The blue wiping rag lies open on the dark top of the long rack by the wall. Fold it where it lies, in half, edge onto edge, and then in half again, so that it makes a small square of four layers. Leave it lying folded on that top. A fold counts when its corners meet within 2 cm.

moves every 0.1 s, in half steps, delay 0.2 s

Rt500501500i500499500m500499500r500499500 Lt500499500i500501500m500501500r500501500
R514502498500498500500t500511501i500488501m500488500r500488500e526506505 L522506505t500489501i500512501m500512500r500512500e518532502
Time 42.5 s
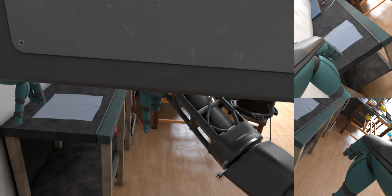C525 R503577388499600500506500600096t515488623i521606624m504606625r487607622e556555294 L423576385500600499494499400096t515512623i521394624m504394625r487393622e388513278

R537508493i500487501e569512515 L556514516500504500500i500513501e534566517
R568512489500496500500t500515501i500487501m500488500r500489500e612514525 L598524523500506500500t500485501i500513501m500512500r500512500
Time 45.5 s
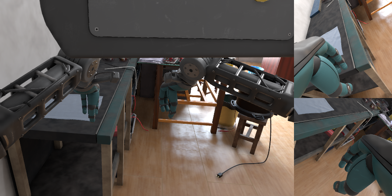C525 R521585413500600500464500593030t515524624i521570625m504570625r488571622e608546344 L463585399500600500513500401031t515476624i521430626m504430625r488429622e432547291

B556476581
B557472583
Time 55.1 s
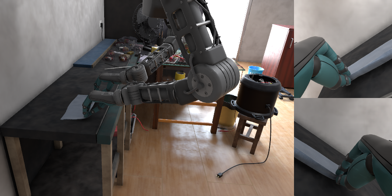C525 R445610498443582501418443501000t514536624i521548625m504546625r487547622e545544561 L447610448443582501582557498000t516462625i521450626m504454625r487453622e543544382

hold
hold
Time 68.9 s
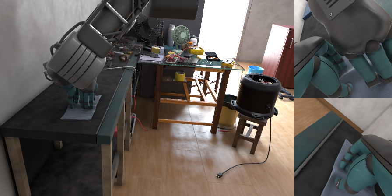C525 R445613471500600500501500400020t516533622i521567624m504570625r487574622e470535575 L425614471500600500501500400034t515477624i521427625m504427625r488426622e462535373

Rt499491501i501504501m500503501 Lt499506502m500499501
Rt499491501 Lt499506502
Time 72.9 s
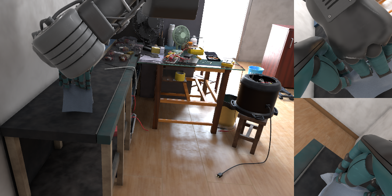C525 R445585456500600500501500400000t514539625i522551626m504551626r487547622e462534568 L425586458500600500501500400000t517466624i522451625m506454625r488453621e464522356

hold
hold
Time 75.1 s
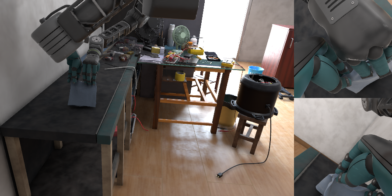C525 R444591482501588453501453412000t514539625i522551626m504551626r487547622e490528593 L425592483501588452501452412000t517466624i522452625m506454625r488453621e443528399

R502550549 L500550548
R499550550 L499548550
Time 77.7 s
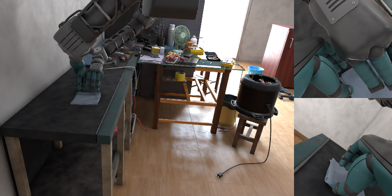C525 R444605503501588452501452412038t515520625i521573625m504573626r487574621e498528596 L425607504501588452501452412038t515479625i521427625m504427625r488426622e446531423

R470432516530500500500 L488422410530500500500
R450438524532500500500 L484436393532500500500
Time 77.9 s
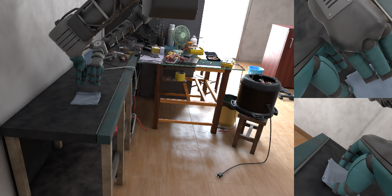C525 R444600507500591458501458409038t515520625i521573625m504573626r487574621e497522600 L424600504500591458501458409038t515479625i521427625m504427625r488426622e444530417

R434448526532500500500 L484456381533500498500
R427458521533500498500 L485472373533500498500
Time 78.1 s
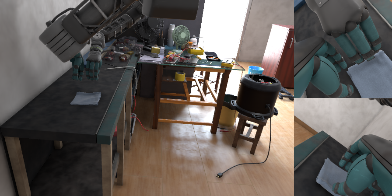C525 R441593509500595468501468405038t515520625i521573625m504573626r487574621e494516603 L423591495500595468501468405038t515479625i521427625m504427625r488426622e444530402

R425466516533500498500 L485480373532500500500
R438474514526500499500 L488486395526500499500
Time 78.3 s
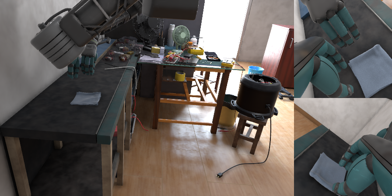C525 R436589512500597477501477403038t515520625i521573625m504573626r487574621e490513604 L422587487500597476501476403038t515479625i521427625m504427625r488426622e447529386

R454482512520500501500 L490492424518500498500
R476490511 L495498463510500499500e519482462
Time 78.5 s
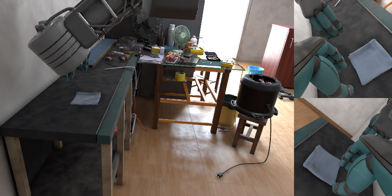C525 R427584515501600491501491400038t515520625i521573625m504573626r487574621e484513602 L420584471500600491501491400037t515479625i521427625m504427625r488426622e454527370

R491496505
hold
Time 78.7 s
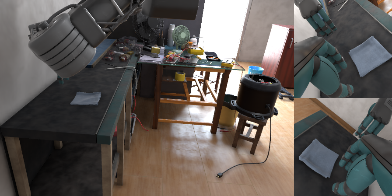C525 R421582516500600499501499400038t515520625i521573625m504573626r487574621e480513601 L419583463500600498501498400037t515479625i521427625m504427625r488426622e459525362

hold
L500500498
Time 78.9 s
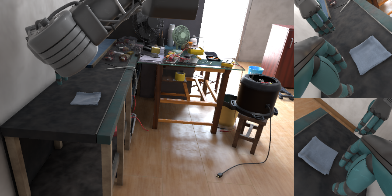C525 R420581517500600500501500400038t515520625i521573625m504573626r487574621e480513601 L418583462500600500501500400037t515479625i521427625m504427625r488426622e460524360

hold
hold
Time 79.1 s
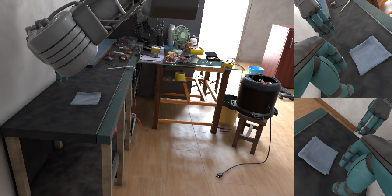C525 R420581517500600500501500400038t515520625i521573625m504573626r487574621e480513600 L419583462500600500501500400037t515479625i521427625m504427625r488426622e460524360

hold
hold
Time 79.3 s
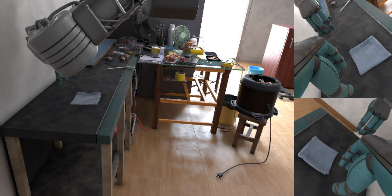C525 R420581517500600500501500400038t515520625i521573625m504573626r487574621e480513600 L419583461500600500501500400037t515479625i521427625m504427625r488426622e460524360

hold
hold
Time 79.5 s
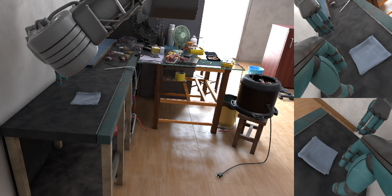C525 R420581517500600500501500400038t515520625i521573625m504573626r487574621e480513600 L419583461500600500501500400037t515479625i521427625m504427625r488426622e460524360

hold
hold
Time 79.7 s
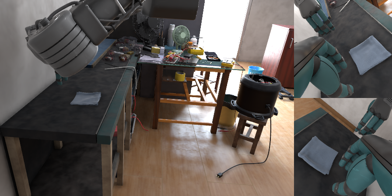C525 R420582517500600500501500400038t515520625i521573625m504573626r487574621e480513600 L419583461500600500501500400037t515479625i521427625m504427625r488426622e460524360

hold
hold
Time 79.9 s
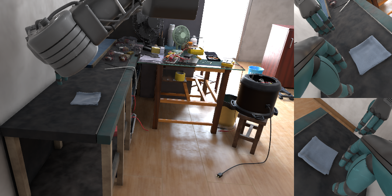C525 R420582517500600500501500400038t515520625i521573625m504573626r487574621e480513601 L419583461500600500501500400037t515479625i521427625m504427625r488426622e460524360

done
